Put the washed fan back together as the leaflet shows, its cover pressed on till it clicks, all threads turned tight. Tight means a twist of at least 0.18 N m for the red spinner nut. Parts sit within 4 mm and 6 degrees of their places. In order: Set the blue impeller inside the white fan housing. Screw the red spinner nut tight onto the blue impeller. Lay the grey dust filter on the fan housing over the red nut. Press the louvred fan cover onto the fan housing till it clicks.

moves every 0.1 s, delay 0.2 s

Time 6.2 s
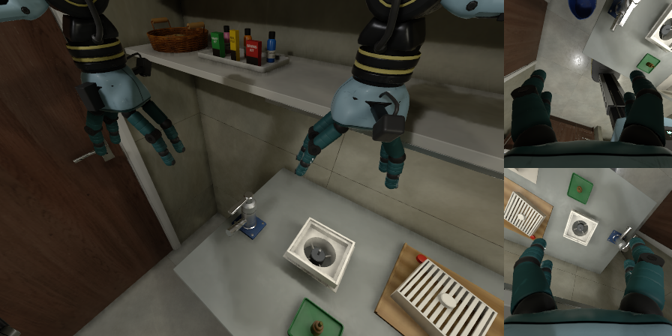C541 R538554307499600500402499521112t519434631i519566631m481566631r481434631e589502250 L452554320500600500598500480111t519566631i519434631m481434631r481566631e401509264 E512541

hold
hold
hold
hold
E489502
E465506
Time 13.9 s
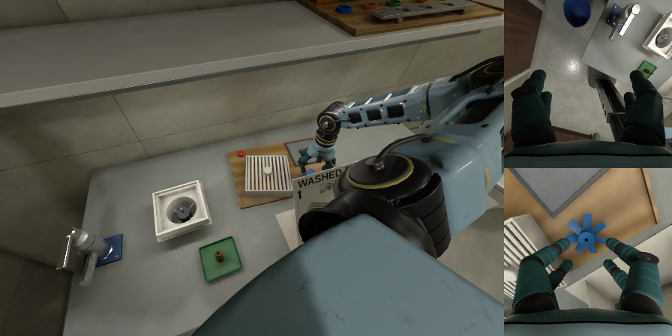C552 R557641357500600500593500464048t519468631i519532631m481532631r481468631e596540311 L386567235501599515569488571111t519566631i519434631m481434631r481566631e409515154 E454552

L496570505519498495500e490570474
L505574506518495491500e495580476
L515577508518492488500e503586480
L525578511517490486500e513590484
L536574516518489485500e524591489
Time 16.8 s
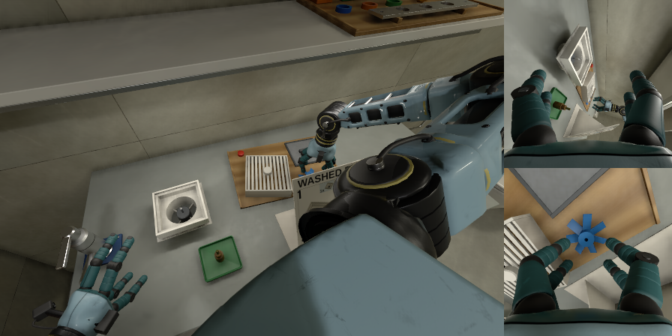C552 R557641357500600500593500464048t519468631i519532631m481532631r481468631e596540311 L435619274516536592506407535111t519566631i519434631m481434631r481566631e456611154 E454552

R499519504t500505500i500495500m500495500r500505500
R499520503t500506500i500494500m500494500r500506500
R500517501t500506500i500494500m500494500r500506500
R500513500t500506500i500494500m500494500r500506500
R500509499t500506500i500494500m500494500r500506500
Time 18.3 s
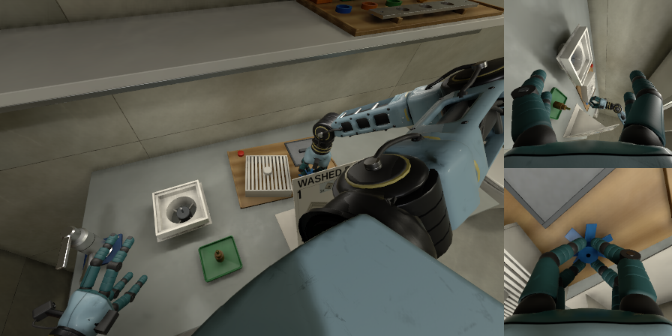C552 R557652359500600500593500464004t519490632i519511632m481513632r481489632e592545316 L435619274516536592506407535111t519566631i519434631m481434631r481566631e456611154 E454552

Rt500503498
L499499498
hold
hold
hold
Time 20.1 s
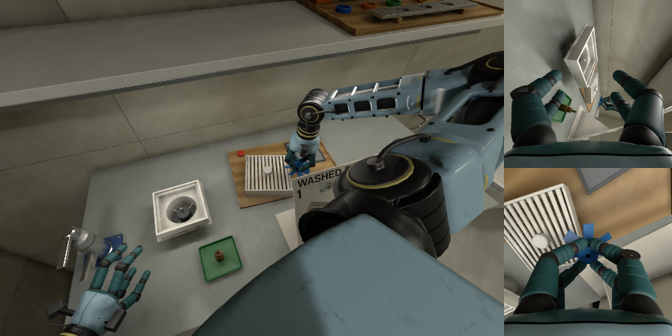C552 R535629352500600501598500480000t519493630i519509631m481510631r481490631e592542316 L435627276516536592506407535063t519539631i519460631m481460631r481540631e456611155 E454552

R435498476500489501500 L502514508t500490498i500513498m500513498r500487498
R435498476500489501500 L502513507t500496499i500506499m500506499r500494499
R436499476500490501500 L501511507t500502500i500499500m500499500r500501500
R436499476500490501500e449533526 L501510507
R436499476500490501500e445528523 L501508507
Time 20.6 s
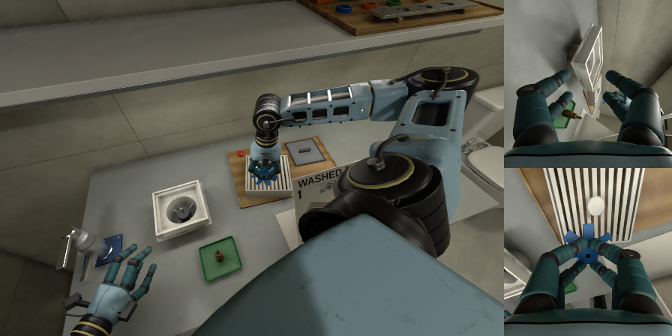C552 R506628342501600500600499496000t519493630i519509631m481510631r481490631e577557330 L436633280516536592506407535046t519532630i519470630m481470630r481530630e456613159 E454552

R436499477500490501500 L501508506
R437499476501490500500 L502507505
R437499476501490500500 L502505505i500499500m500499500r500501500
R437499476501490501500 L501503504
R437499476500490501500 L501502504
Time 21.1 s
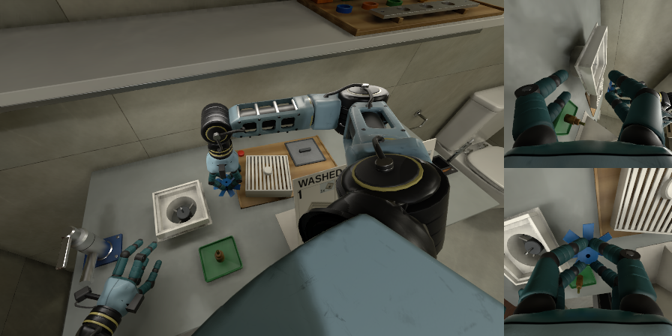C552 R475628330501600500599499513000t519493630i519509631m481510631r481490631e550569338 L437637284516536592506407535055t519536631i519465631m481465631r481535631e457614162 E454552

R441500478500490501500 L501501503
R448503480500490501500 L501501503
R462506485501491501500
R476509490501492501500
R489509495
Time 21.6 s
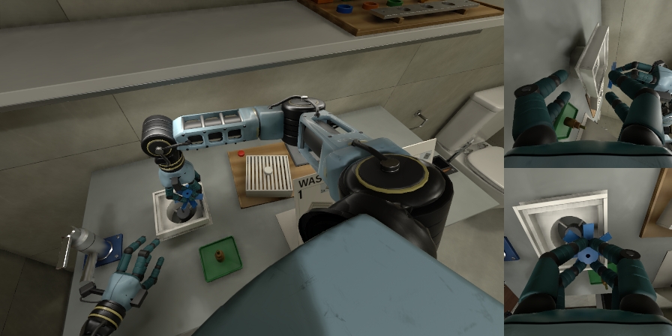C552 R452628322501600499596499527000t519493630i519509631m481510631r481490631e525574335 L437638285516536592506407535055t519536631i519464631m481464631r481536631e457615164 E454552

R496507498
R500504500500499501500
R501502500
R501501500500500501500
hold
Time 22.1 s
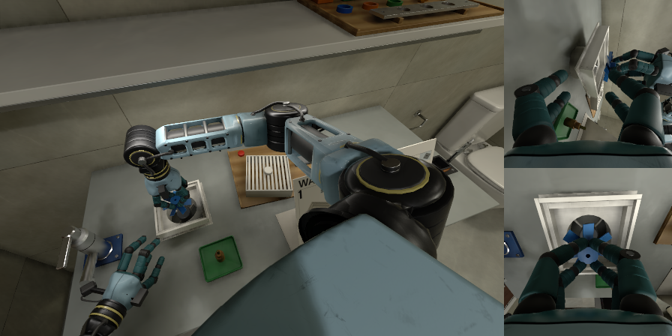C552 R447632320501600500594499533000t519493630i519509631m481510631r481490631e521575334 L437638285516536592506407535055t519536631i519464631m481464631r481536631e457615164 E454552

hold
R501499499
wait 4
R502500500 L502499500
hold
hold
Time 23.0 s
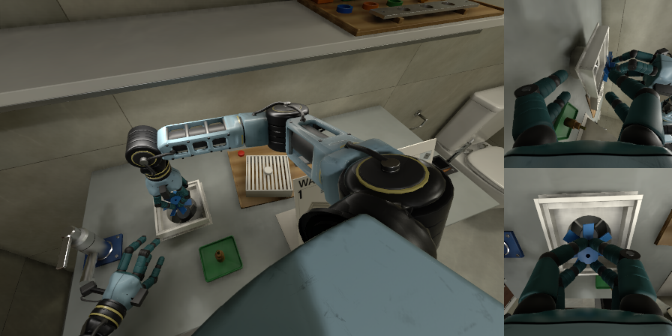C552 R447632320500600500595500533000t519493630i519509631m481510631r481490631e522575334 L437638285516536592506407535055t519536631i519464631m481464631r481536631e457615164 E454552

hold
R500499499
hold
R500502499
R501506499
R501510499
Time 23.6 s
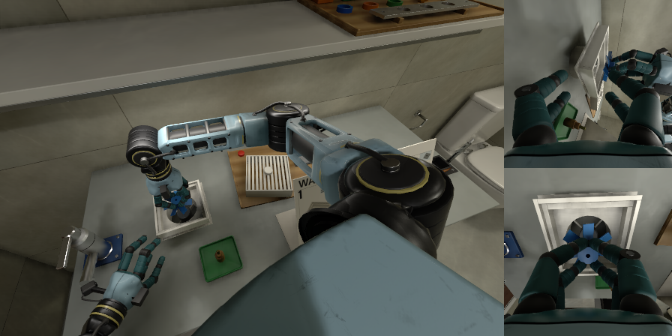C552 R447632321500600500595500533000t519493630i519509631m481510631r481490631e522575334 L437638286516536592506407535055t519536631i519464631m481464631r481536631e457615164 E454552

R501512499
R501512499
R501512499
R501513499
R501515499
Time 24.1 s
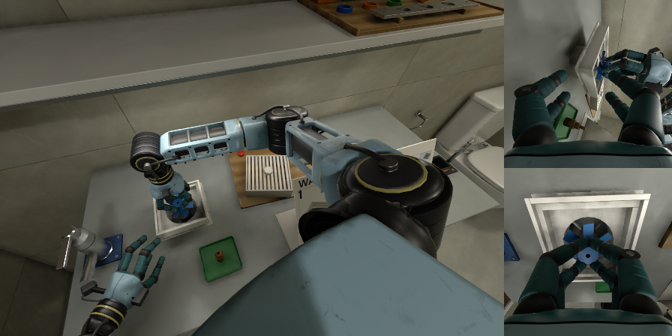C552 R447637321500600500595500533000t519493630i519509631m481510631r481490631e522577333 L437638286516536592506407535055t519536631i519464631m481464631r481536631e457615164 E454552

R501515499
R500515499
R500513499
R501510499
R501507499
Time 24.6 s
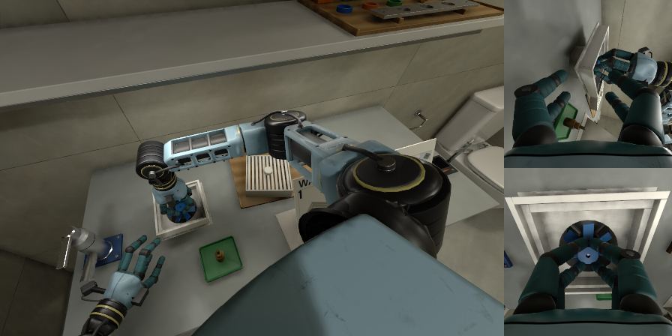C552 R447644320500600500595500533000t519493630i519510631m481510631r481490631e522579332 L437638286516536592506407535055t519536631i519464631m481464631r481536631e457615164 E454552

hold
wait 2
R500499499t499500500i500499499m500498499r500502499
Rt499490501i500508500m500507500r500493500
Rt499480501i500517501m500517501r500483501
R501496499t500479501i500519501m500519501r500480501
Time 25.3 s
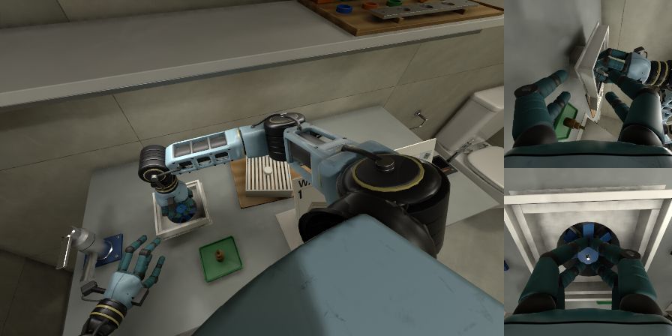C552 R447646320500600500595500533004t519491631i519511630m481512631r481489631e522580331 L437638286516536592506407535055t519536631i519464631m481464631r481536631e457615164 E454552

R501483499t500486500i500515500m500516500r500485500
R503470502500499500500i500508500
R510464514500494500500m500504500
R519468528500488500500m500501500
R527479541500484499500
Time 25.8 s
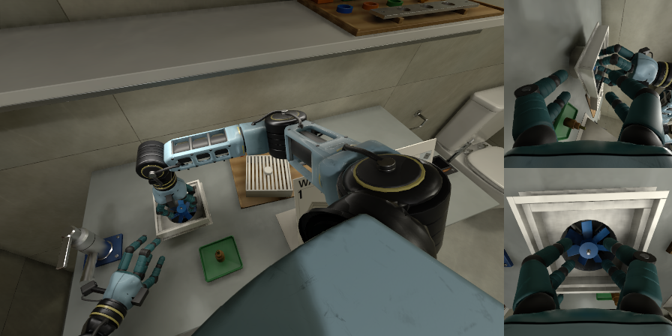C552 R448639321500600500594500534044t519470631i519530631m481531631r481470631e524577334 L437638286516536592506407535055t519536631i519464631m481464631r481536631e457615164 E454552

R532490548500483499500
R534496551500482499500
R535499552500482500500
R535499552500482500500
R535500552500482500500
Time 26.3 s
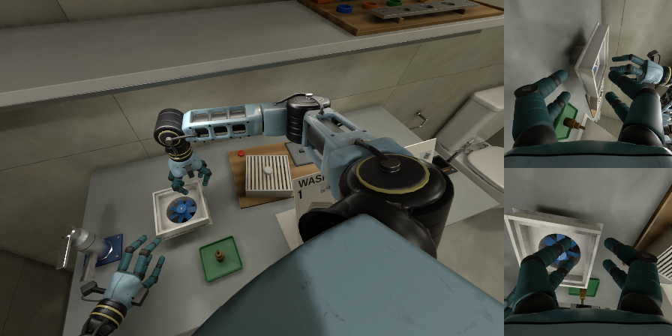C552 R460632340500600500583500556044t519470631i519530631m481531631r481469631e537571338 L437638286516536592506407535055t519536631i519464631m481464631r481536631e457615164 E454552

R534500551501482499500
R534500551501482499500
R534501551501482500500
R534503551500482500500
R534507551501482500500
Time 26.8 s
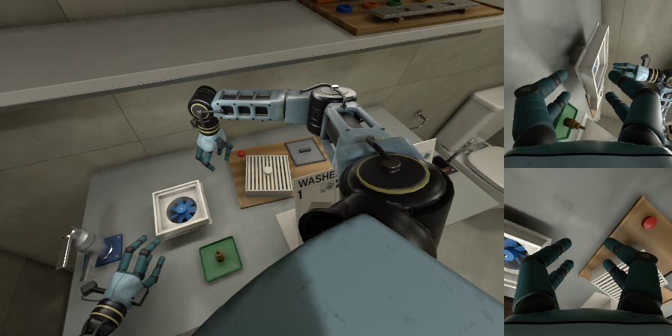C552 R475633364500600499564500577044t519470631i519530631m481531631r481469631e547567338 L437638286516536592506407535055t519536631i519464631m481464631r481536631e457615164 E454552

R533511549501482500500
R528518541501482500500
R521524531501483500500
R512526517501488499500
R505522507
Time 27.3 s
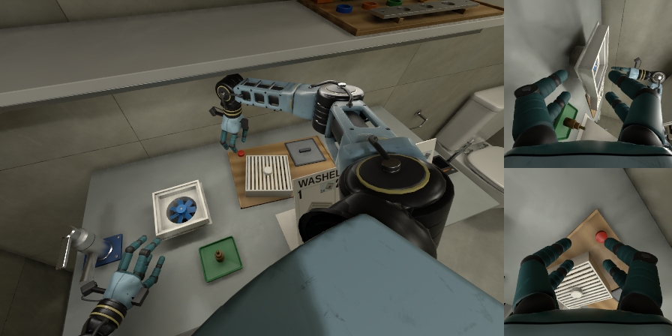C552 R489638386499600499541501591044t519470631i519530631m481531631r481469631e546568338 L437638286516536592506407535055t519536631i519464631m481464631r481536631e457615164 E454552

R501514500
hold
R500501498
hold
hold
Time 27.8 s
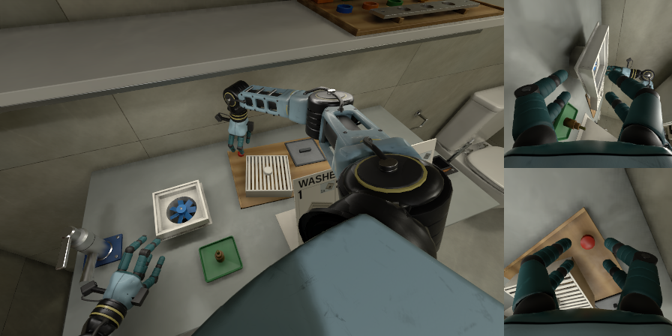C552 R491645389500600499533500594044t519470631i519530631m481531631r481469631e544570338 L437638286516536592506407535055t519536631i519464631m481464631r481536631e457615164 E454552

hold
hold
R499499498
R499498498
hold
hold
R500499498
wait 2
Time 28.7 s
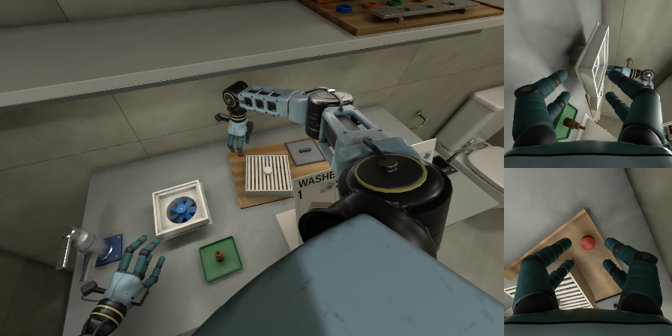C552 R491645389500600500534500594044t519470631i519530631m481531631r481469631e544570338 L437638286516536592506407535055t519536631i519464631m481464631r481536631e457615164 E454552

R500506498t500505500i500495500m500495500r500505500 L501504508
R501513498 L502509518
R501518499t500505500i500495500m500495500r500505500 L504511526
R501518499t500506500i500495500m500495500r500505500 L505511528
R501516499t500506500i500495500m500495500r500505500 L505509524
R501513498t500506500i500495500m500495500r500505500 L504507518
R500508498t500506500i500495500m500495500r500505500 L502504509
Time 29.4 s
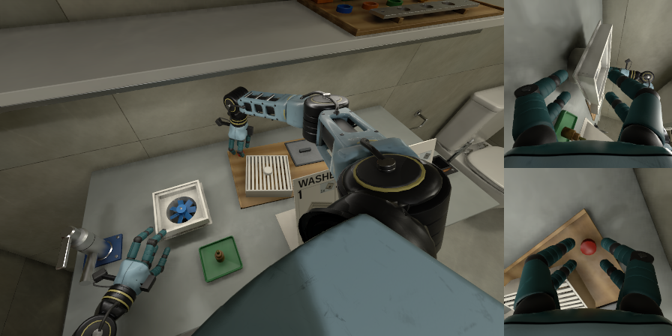C552 R491652389500600499534500594031t519477631i519524631m481525631r481475631e542573337 L439642295516536592506407535055t519536631i519464631m481464631r481536631e457618173 E454552

R500504498t500506500i500495500m500495500r500505500
Rt500506500i500495500m500495500r500505500 L500500500
Rt500506500i500495500m500495500r500505500
Rt500506500i500495500m500495500r500505500
Rt500506500i500495500m500495500r500505500
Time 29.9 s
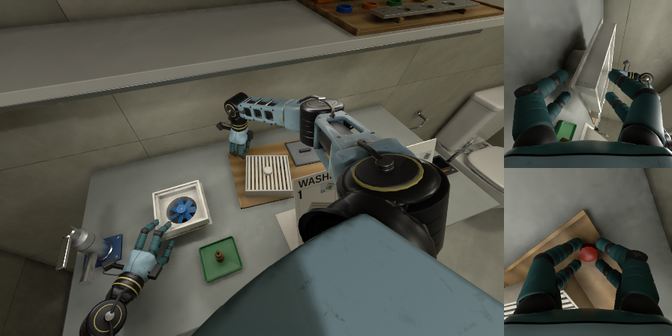C552 R491655389500600500534500594014t519486631i519517631m481518631r481483631e541574336 L439644299516536592506407535055t519536631i519464631m481464631r481536631e456618176 E454552

Rt500506500i500495500m500495500r500505500
Rt500505500i500495500m500495500r500505500
Ri500495500m500495500r500505500
Ri500494500m500494500r500505500
Ri500494499m500494499r500501500
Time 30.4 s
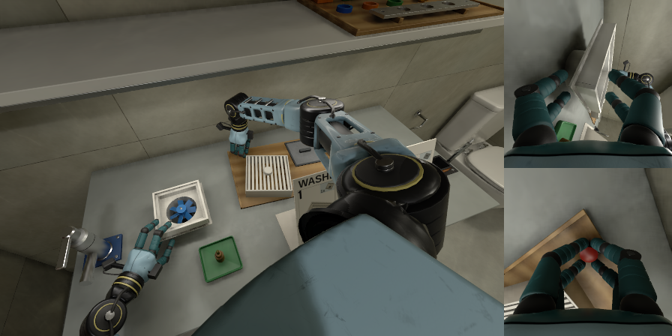C552 R491655389500600500534500594000t519494632i519510631m481512632r481490631e541574337 L439644299516536592506407535055t519536631i519464631m481464631r481536631e457618176 E454552

Rt500503499i500497499m500496499r500503499
Rt500506497i500493496m500493496r500507497
R500500498
Ri500493497m500493497
Rr500505498 L500499498
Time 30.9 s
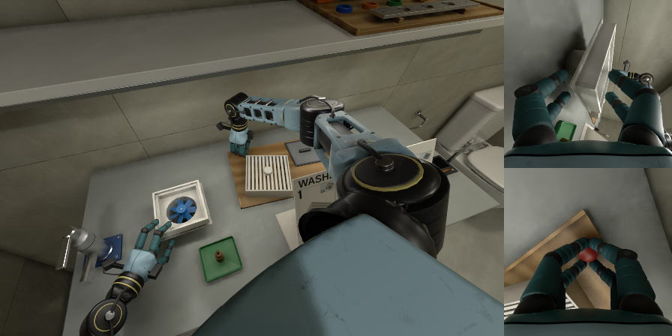C552 R491655389500600500534500594000t519495632i519508631m481508631r481493631e541574336 L439644299516536592506407535055t519536631i519464631m481464631r481536631e456618176 E454552

R501500498m500495498
hold
L499500498
R500500499
hold
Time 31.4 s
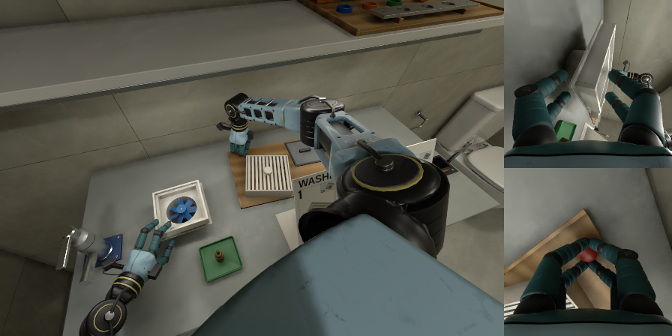C552 R491655389500600500534500594000t519496631i519508631m481507631r481493631e541574337 L439644299516536592506407535055t519536631i519464631m481464631r481536631e456618176 E454552

hold
R500486498500497500500 Lt500495500i500505500m500505500r500495500
R500472497500493500500
R497461494500487500500 Lt500495500i500505500m500505500r500495500
R493460488500482500500 Lt500495500i500505500m500505500r500495500
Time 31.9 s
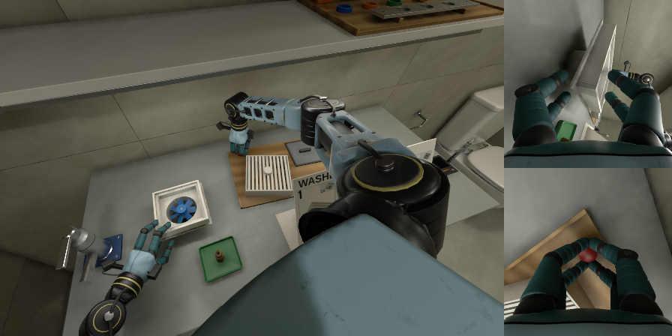C552 R491650388500600500529500596000t519496631i519508631m481507631r481493631e543572337 L439644299516536592506407535047t519532631i519468631m481468631r481532631e456618176 E454552

R488463481500478500500 Lt500495500i500505500m500505500r500495500
R485468475500477500500 Lt500495500i500505500m500505500r500495500
R482475471500477500500 Lt500495500i500505500m500505500r500495500
R480481467499477500500 Lt500495500i500505500m500505500r500495500
R478485465499476500500 Lt500501500i500505500m500505500r500495500
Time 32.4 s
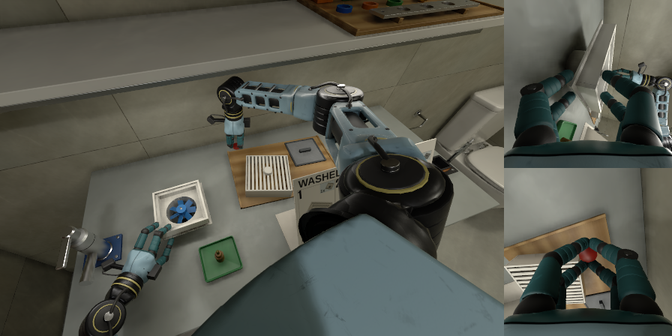C552 R485636379500600501496499600000t519496631i519508631m481507631r481493631e549567338 L439644299516536592506407535034t519525631i519475631m481475631r481525631e456618176 E454552

R477488464499476500500 Lt500501500i500502500m500502500r500495500
R476491463500477500500 Lt500487496i500519494m500519494r500482494
R477494463500477500500 Lt500474490i500536482m500536482r500464482
R477496463499477500500 Lt500466483i500547468m500547468r500453468
R477498463499477500500 Lt500468484
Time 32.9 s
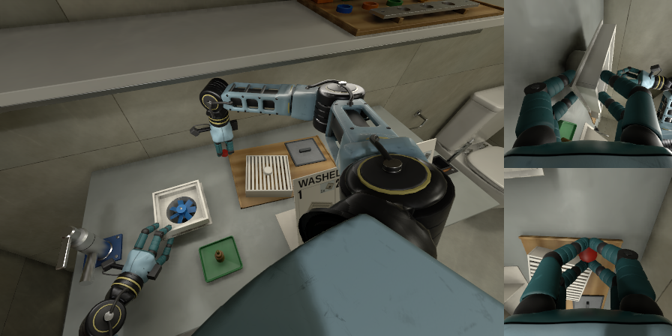C552 R475632364500600501460499592000t519496631i519508631m481507631r481493631e547566338 L439644299516535592506407535028t519522630i519478631m481478631r481522631e456618176 E454552

R477499462500477500500
R477499463500477500500e483499501 Lt500470485r500455470
R477499463500477500500e482501500
R477498463499477500500e480501500
R478499462500477500500
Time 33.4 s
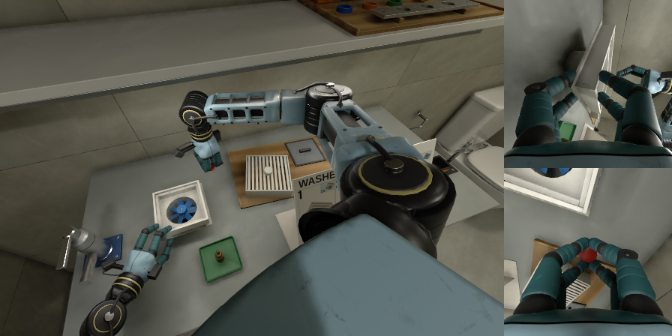C552 R466631349500600501433500574000t519496631i519508631m481507631r481493631e541567339 L439644299515535592505406535027t518521629i519478631m481478631r481521630e457618176 E454552

R478499463500477500500
R477499463500477500500
R477499463500477500500
R478500465500477500500
R480501467500477500500
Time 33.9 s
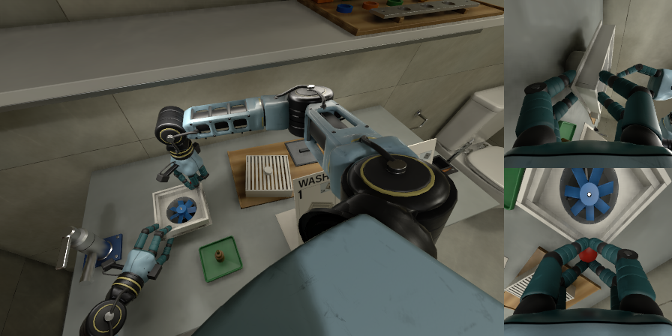C552 R456631333500600500411500546000t519496631i519508631m481507631r481493631e531568338 L439644299515535592505406535027t518521629i519478631m481478631r481521630e457618176 E454552

R483502471499477500500
R486503475499477500500
R490506482500479500500
R494508489500483500500
R497508494500489500500
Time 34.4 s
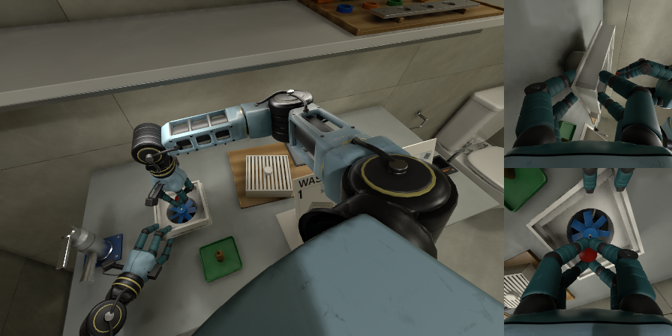C552 R448633321500600500401500512000t519496631i519508631m481507631r481493631e522569336 L439644299515535592505406535027t518521629i519478631m481478631r481521630e457618176 E454552

R499505497
R500503499500499501500
hold
hold
R501500499
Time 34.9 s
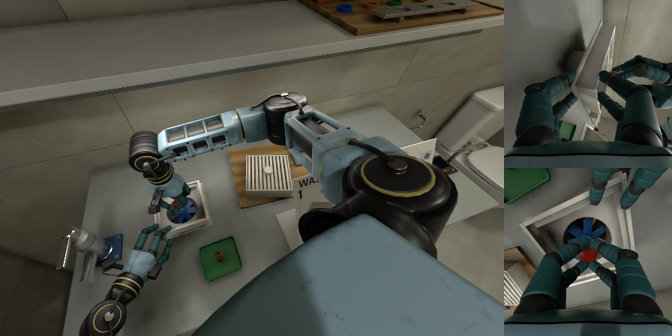C552 R447635320500600500400500502000t519496631i519508631m481507631r481493631e521570335 L439644299515535592505406535027t518521629i519478631m481478631r481521630e457618176 E454552

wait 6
R501499500
hold
hold
hold
R501503499500497500500
R501508499500493500500
R501511499500491500500
R501511499500492500500 Lt500471486i500546467
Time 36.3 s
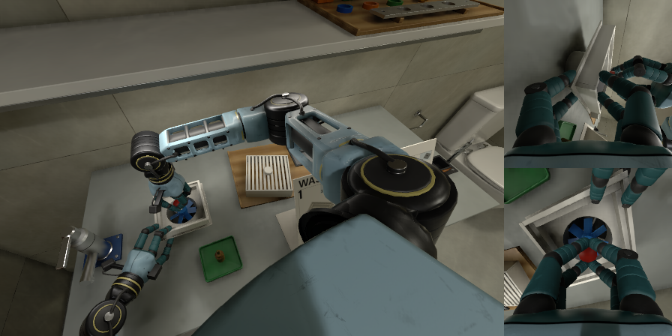C552 R447637320500600500400500499000t519496631i519508631m481507631r481493631e522571335 L439644299515535592505406535027t518521629i519478631m481478631r481521630e457618176 E454552

R501510499500494500500
R501508499
R501506499
R500505499
hold
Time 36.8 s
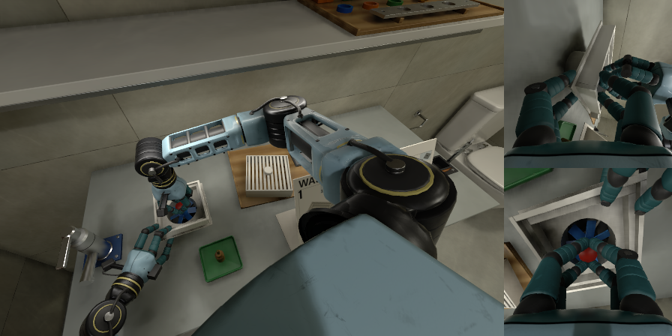C552 R448641320500600500400500491000t519496631i519508631m481507631r481493631e521572334 L439644299515535592505406535027t518521629i519478631m481478631r481521630e457618176 E454552

hold
Rt499502499i500495498r500504498
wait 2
R501500500500508500500
R501500500500519500500
R501500500500537500500
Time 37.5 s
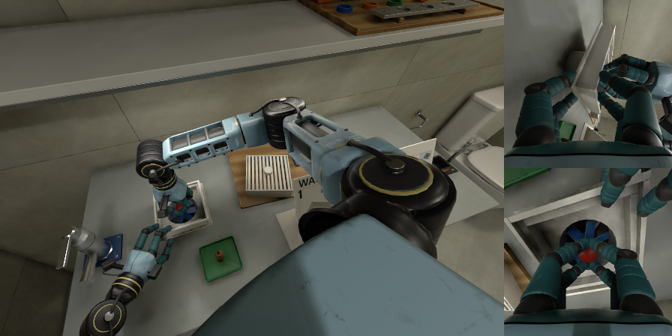C552 R447642320500600500400500491000t519497630i519507631m481507631r481493630e521573334 L439644299515535592505406535027t518521629i519478631m481478631r481521630e457618176 E454552

R501500500500552500500t499503499
R501500500500562500500
R501500500500566500500i500495498
R501500500500567500500
R501500500501567500500
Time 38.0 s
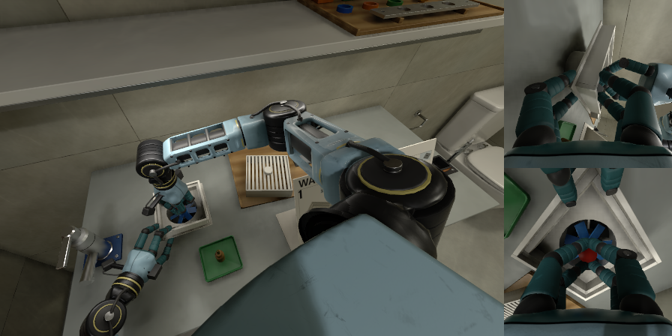C552 R447642320500600499417500556000t519497631i519506631m481507631r481494630e522575334 L439644299515535592505406535027t518521629i519478631m481478631r481521630e457618176 E454552

R501500499501566500500
R501500499500566501500
R501500499500566501500
R501500500500566501500
R501500499500566500500 Lt500471487m500546467r500456470
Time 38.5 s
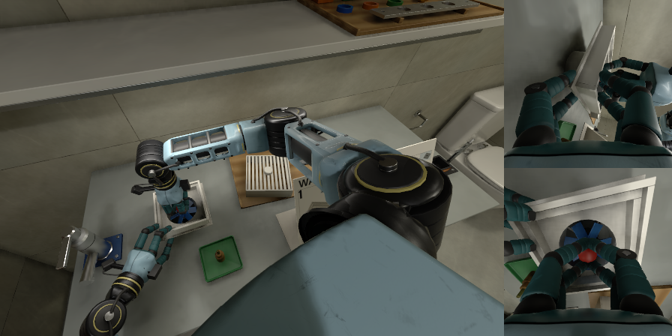C552 R447642320500600500515500599000t519497631i519506631m481507630r481493630e523579332 L439644299515535592505406535027t518521629i519478631m481478631r481521630e457618176 E454552

R500500499500566500500e500513493
R500500499500566500500
R500500500500566500500
R500500500500566500500
R500500500500567500500
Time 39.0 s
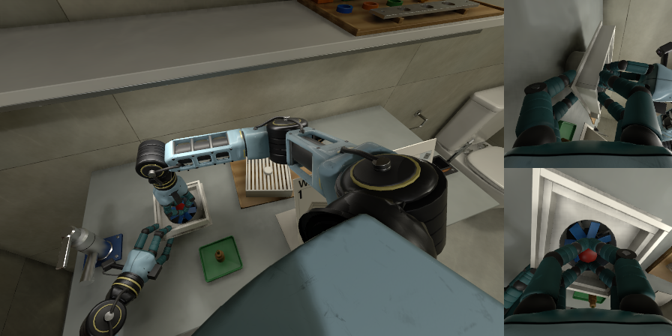C552 R447642320500600500592500539000t519497631i519506631m481507630r481493630e523584330 L439644299515535592505406535027t518521629i519478631m481478631r481521630e456618176 E454552

R500500500500567500500
R500500499500566500500
R500500500500566500500
R501500500500566500500
R501500500500566500500
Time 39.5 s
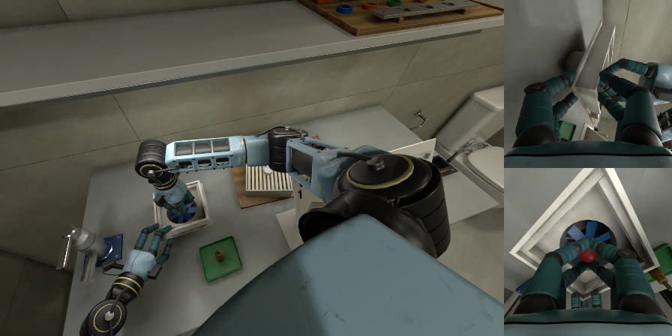C552 R447642320500600499586500449000t519497631i519506631m481507631r481494630e523588327 L439644299515535592505406535027t518522629i519478631m481478631r481521630e457618176 E454552

R501500499500566500500e499515488
R500500499500566500500
R500500499500566500500
R500500499500566500500e498509491
R500500499500566500500 L501500499
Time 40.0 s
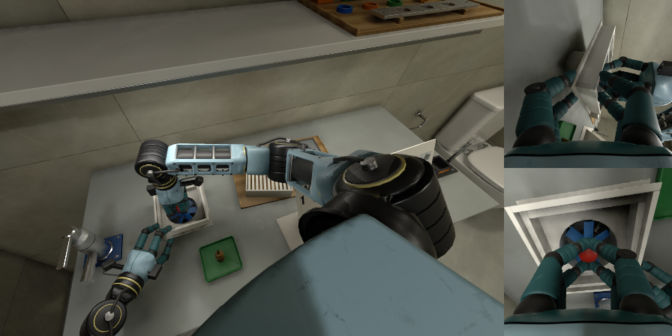C552 R448642320500600499501499400000t519497631i519506631m481508631r481494630e523595322 L439644299515535592505406535027t518522630i519478631m481478631r481521630e457618176 E454552

R500500500500566500500e498508493
R501500500500562500500
R501500500500544501500
R502499499500491500500 L502499499500500500500
hold
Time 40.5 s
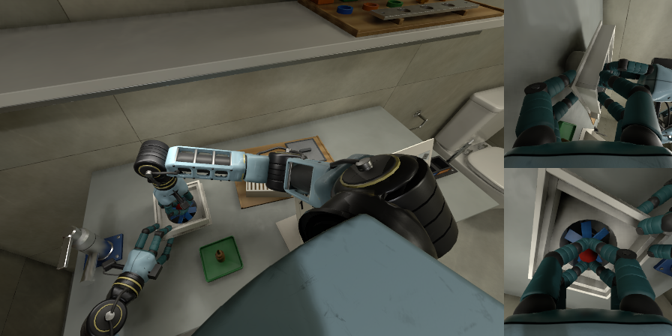C552 R448643320500600500425500434000t519497631i519506631m481508631r481494630e524597320 L439644299515535592505406534027t518522630i519478631m481478631r481521630e457618177 E454552

hold
hold
hold
hold
Rt499501499i500496498e499496504
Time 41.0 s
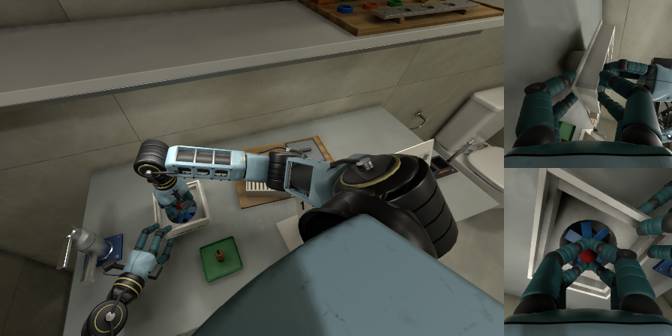C552 R448642320500600500430500429000t519498630i519506631m481507631r481494630e523597320 L439644299515534593505406534027t518522630i519478631m481478631r481521630e457618176 E454552

Rt499500499i500497498
Re500493507
Rt500500499i500498498
Rt500500499
Rt499499499i500499498
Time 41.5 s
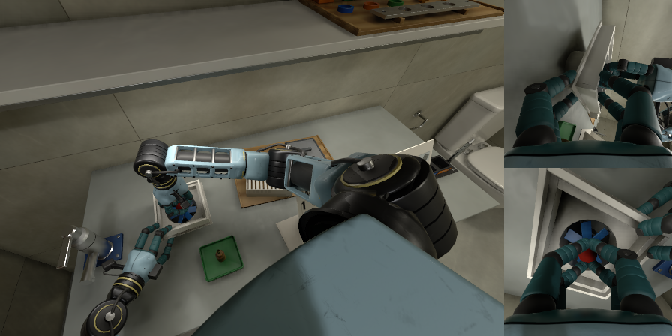C552 R448642320501600500430500429000t519497630i519506630m481507630r481493630e524595322 L439643299515534593505406534027t518522630i519478631m481478631r481521630e458618176 E454552

Rt499498499
Rt499499500
Rt499501500i500497499e500489510
Re500479517
Rt500502500i500497499r500505498e499471521
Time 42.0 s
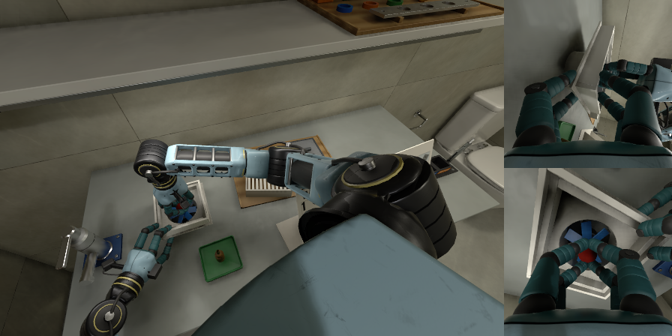C552 R448642320500600500430500429000t519495629i519507629m481507630r481493630e523594323 L439643299515534593505406534027t518522630i519479631m481479630r481521631e457619176 E454552

Rt500502500i500496499e498470519
Rt499502500e497475515
hold
Rt499503499i500496499
Rt499502499i500497499
